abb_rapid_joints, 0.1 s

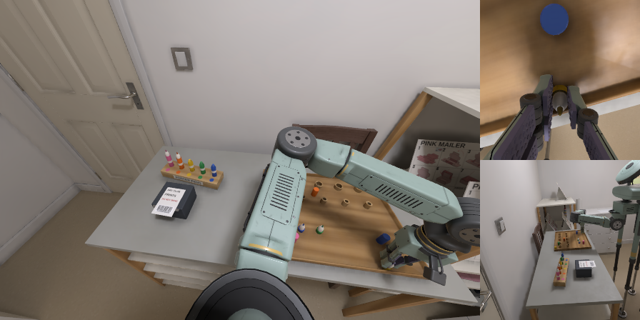R joints 7 100 94 110 82 83 83, 448 -417 38, 0 0 -100, -33 -95 0, 15. Torso joints 605. Base. Camera 239 11 581, 73 10 -67, 13 -99 0
MoveAbsJ [7.4,100.1,94.1,109.6,82.0,82.9,83.0], vmax, fine, tool0;
g_MoveTo 15.3;
Set_torso [605.4];
Set_base [0.0,0.0,0.0];

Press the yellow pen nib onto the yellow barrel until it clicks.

MoveAbsJ [4.5,102.6,90.5,111.0,78.5,85.0,82.4], vmax, fine, tool0;
g_MoveTo 8.3;
